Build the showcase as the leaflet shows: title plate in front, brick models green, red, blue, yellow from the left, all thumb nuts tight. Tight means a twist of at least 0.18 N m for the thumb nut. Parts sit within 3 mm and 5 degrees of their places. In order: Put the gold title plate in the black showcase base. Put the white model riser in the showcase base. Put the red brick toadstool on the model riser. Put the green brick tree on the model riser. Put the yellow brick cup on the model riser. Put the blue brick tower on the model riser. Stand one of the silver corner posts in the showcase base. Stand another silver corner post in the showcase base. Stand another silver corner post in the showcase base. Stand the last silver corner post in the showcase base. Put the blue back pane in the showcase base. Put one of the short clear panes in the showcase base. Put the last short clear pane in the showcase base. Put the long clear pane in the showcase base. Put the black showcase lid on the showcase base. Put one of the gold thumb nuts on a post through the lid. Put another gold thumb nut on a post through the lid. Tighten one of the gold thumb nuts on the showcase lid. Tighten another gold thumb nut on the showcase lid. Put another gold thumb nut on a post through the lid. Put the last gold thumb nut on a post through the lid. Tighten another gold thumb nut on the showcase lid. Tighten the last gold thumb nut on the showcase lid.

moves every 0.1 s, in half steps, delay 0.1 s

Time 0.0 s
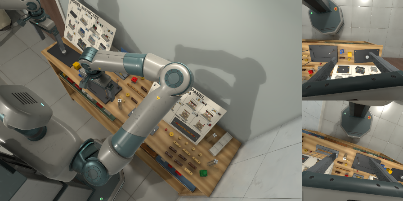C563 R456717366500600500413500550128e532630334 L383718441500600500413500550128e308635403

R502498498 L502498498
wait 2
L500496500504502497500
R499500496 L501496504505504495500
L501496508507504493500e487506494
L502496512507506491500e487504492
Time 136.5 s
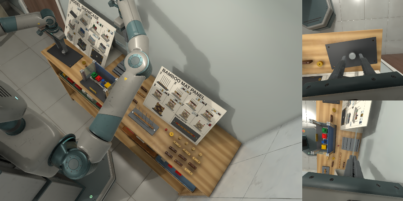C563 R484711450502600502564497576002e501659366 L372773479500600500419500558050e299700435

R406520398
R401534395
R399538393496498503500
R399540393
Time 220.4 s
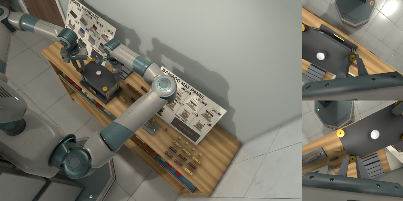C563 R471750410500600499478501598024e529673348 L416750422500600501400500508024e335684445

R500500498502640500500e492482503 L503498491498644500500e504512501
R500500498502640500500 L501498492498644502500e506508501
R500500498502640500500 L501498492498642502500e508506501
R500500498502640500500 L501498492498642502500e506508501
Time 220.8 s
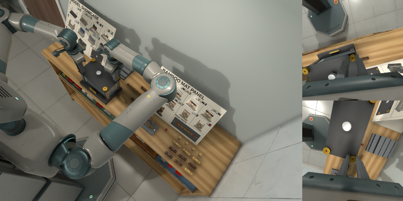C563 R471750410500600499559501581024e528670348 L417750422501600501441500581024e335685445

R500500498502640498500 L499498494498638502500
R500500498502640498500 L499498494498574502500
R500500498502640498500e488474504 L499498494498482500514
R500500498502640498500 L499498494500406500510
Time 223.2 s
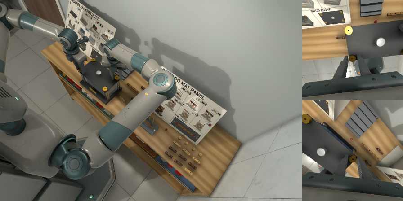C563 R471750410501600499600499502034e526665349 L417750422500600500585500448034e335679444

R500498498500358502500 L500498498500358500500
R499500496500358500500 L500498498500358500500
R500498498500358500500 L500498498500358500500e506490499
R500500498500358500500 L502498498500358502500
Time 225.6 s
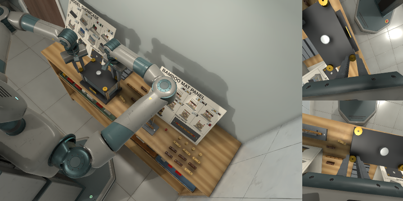C563 R471750410500600499426501568025e529676349 L416750422500600501412500453024e335683445

R499498496502642500500 L503498491498644500500e504512501
R499498496502642500500 L503498491498642500500e504512501
R500498498502642500500 L503498491498642500500e504510501
R500498498502642500500 L503498491498642500500e504512501
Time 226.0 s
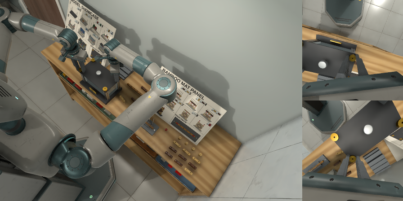C563 R471750410500600499503501600025e529672349 L416750422500600501407500536024e335684445

R500498498502642500500 L501498492498642502500e506508501
R500498498502642500500 L501498492498642502500
R500498498502642500500 L501498494498644502500
R500498498502642498500e492480501 L501498494498622500500
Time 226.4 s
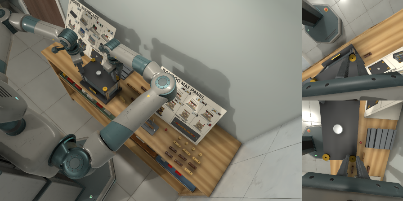C563 R471750409500600499577501563025e528669348 L417750422500600501466499594024e335686445

R500498498502642498500 L499498494498538500500
R500498498502634498500e488472502 L499498494500456500500
R500498498502596498500 L499498494500434500500
L499498494500456500500
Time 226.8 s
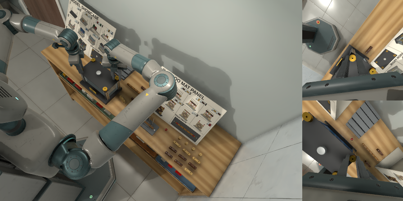C563 R471750409500600499599500486025e527665348 L417750422500600501484499599024e335687445

hold
R500498498500504500500
hold
R500498498500508500500 L499498494500492500515
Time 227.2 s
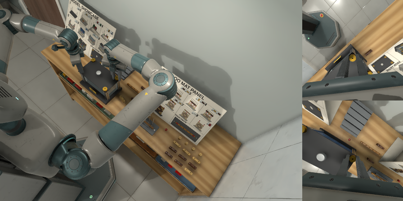C563 R471750409500600500596500473025e526663348 L417750422500600501473499596024e335687445

R500498498500548500500 L499498494500452500510e502492500
R500498498500592500500 L499498494500406500500
R500498498500626498500 L499498494500372500500
R500498498500638498500 L499498494500360500500
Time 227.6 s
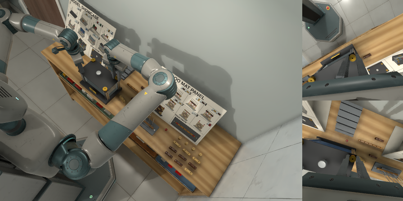C563 R471750409500600499582500443025e526662348 L417750422500600501443500582024e335686445

R500498498500642498500e483470505 L501498494500356500500e502490500
R500496498502642498500 L499498496500356500500
R500496498500642498500 L500498498500356500500
R502496498500640498500 L500498498500358500500e500492500
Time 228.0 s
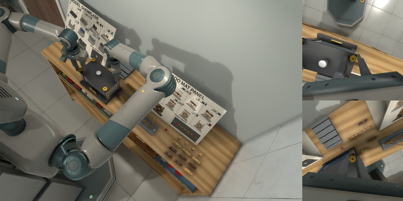C563 R470750410500600500511499401025e523657348 L417750422500600500401500511034e335684445

R502496498500582500500 L500498498500358500500
R502496498500490500500 L499498496500358500500
R502496498500412500515 L499498496502358500500e500488498
R502496498500372500509e512532502 L502498498502358500500
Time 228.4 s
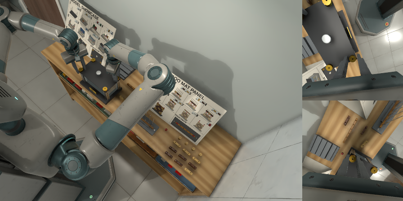C563 R470750410500600499478499402025e521654348 L416750422500600500427500432034e335683445

R500496498500360500500 L502496498502358500500
R499498496500358500500 L502496498500358500500
R499500496500358500500 L500498498500358500500
R500500498500358500500 L500500498500358500500
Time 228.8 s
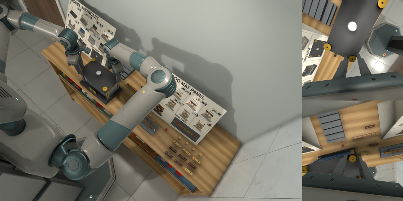C563 R471750410501600500557499418040e524659348 L417750422500600500504500400034e335680444

R500500498498358500500e509530505 L500498498502358500500e500488498
R500500498498358500500 L500498498502358500500
R500498498498358500500 L500498498502358500500
R500498498500358502500 L499498496500358500500e502486498
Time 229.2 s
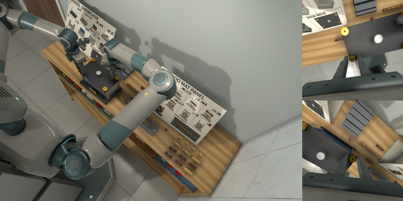C563 R470750410501600499599499489034e526664348 L417750422500600500578500437034e335679444

R502498498500358502500e508526501 L500498498500358500500
R501500496500358502500 L500498498500358500500
R499498496500358500500 L500498498500358500500
R498498498500358500500 L499498496500358500500
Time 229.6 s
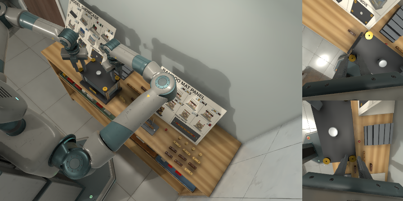C563 R471750410500600500573500568034e528668348 L417750422500600500598500518034e335676444

R500498498500358500500e501522506 L500498498500364500500
R500498498498358500500 L500498498500434502500
R500498498498358500500 L500498498500526502485
R500500498500358500500 L499498496500600500500e504508501
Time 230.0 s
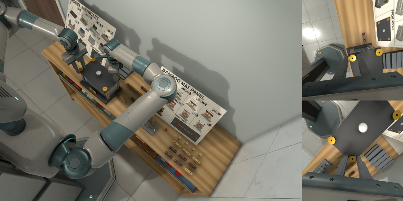C563 R471750410500600499497501600034e528672348 L417750422500600500570500572033e335675444

R500500498500358500500 L500498498500632500500
R500498498500358500500e502516502 L502498498500642500500
R500498498498360500500 L502498498500642500494
R502498498498360500500 L502498498500642500500
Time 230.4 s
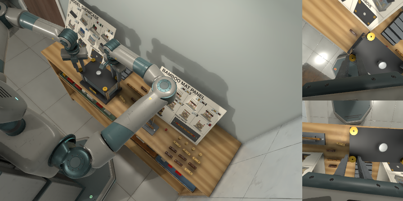C563 R470750410501600500422501563034e529676349 L416750422500600500600500504024e335676444

R502498498500358500500 L502498498500642500500e500512502
R502500498500358500500 L504498497498642500500
R500500498500358500500e499514504 L504498497498642500500
R500498498500394500500 L504498497498642498500
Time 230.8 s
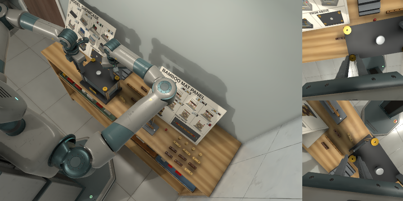C563 R470750410500600500401500483034e530679349 L416750422499600500568501427024e335679444

R501498496500480500500 L504498497498644498500e498514502
R501498496500566500485 L506498497498644498500
R501498496500620500500 L505498495498642498500
R502498498500638500500e496486501 L505498495498642498500e502512502
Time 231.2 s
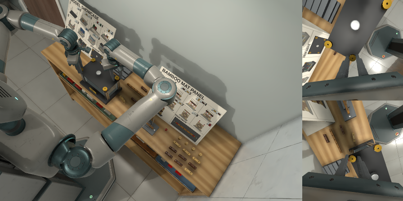C563 R471750410501600499403501477026e530679349 L416750422499600501489500401024e335681444

R500498498502642500500 L505498495498642498500
R500498498502642500500 L505498493498642498500
R499498496502642500492 L505498493498642498500
R499498496500642500500e496484501 L505498493498642500500e504512501
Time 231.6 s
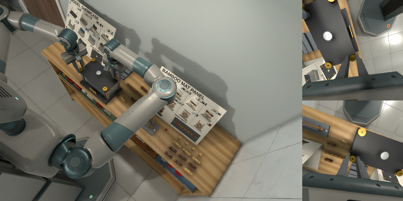C563 R471750410501600499418501558024e529676349 L416750422500600501418500443024e335682445

R499498496502642500504 L505498493498642500500
R500498498502642500500 L503498491498642500500
R500498498502642500500 L503498491498644500500e504512501
R500498498502642500500 L503498491498644502500e506506501
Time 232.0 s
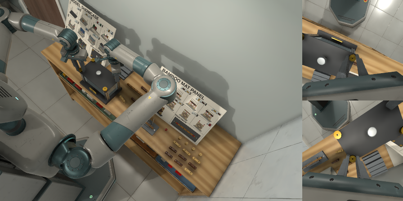C563 R471750410500600499490501599024e529673349 L416750422500600501403500524024e335685445

R500498498502642500500e494480501 L501498492498642502500
R500498498502642498500 L501498492498642502500
R500498498502642498500 L501498494498642502500
R500498498502642498500e490478504 L501498494498642502500
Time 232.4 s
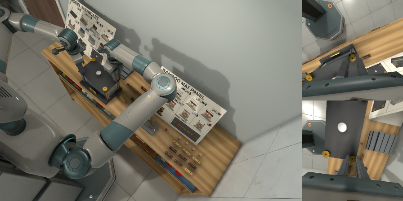C563 R471750409500600499568501573024e528670348 L417750422500600501455500589024e335685445

R500498498502642498500
R500498500502642498500 L499498494498500500500
R500498500502642498500e488474502 L499498494500418500515
R500498500502644498500 L499498494500374500510
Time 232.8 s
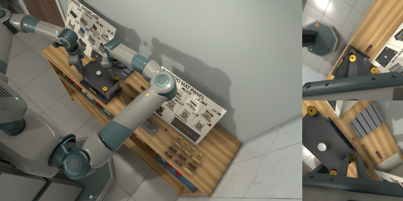C563 R471750409500600499600500496024e527666348 L417750422500600501492499600024e336687445

R500498500502644498500 L499498494500360500500e500492500
R500498500502642498500 L500498498500358500500
R500496500502642498500 L500498500500358500500
R502496498500642498500e482468503 L500498498500358500500e500490500
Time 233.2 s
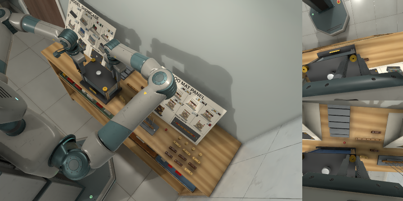C563 R470750409500600499562500422024e525661348 L417750421500600500421499562034e336686445

R502496498500642498500 L500498498500358500500
R502496498500642498500 L500498498500358500500
R502496498500626498500 L500498498500358500500
R502496498500548498500 L500498498502358500500e500492500
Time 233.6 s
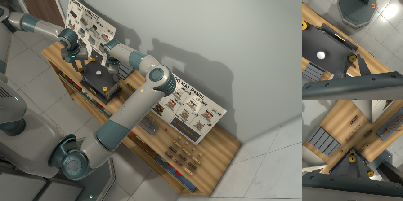C563 R470750410500600500482500402024e523656348 L416750422499600500402499481034e335684445

R502496498500456498515 L500498498502358500500
R502496498500390498510 L502498498502358500500e502484498
R500498498500366500500 L502498498502358500500
R499500496500360500500e513538504 L500498498500358500500
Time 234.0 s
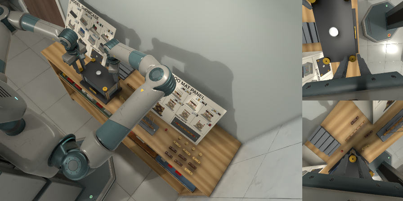C563 R471750410500600500505500400034e523656348 L417750422500600500450500413034e335682445

R500498498500358500500 L500496498500358500500
R500500498500358500500 L499498496500358500500
R500500498498358500500 L499498496502358500500
R500498498500358500500e509528503 L500498498502358500500e502488498
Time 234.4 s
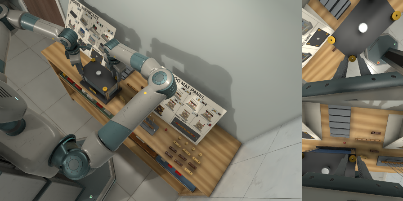C563 R471750410500600500578499438034e525662348 L417750422500600500533500406034e335680444

R499498496500358500500 L500498498502358500500
R499498496500358500500 L500498498500358500500
R502498498498358500500 L499498496500358500500
R500498498498358500500e507526503 L500498498500358500500e504486497
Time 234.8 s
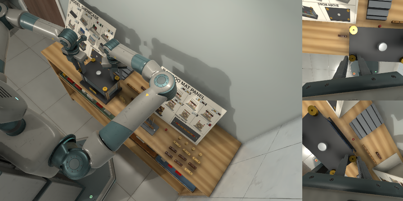C563 R470750410501600500598499519034e527666348 L417750422500600500593500463034e335678444

R500500498498358502500 L500498498500358500500
R500498498500358502500 L500498498500358500500
R500500498500358500500e506524501 L500498498500358500500
R500498498500358500500 L502498498500386502500
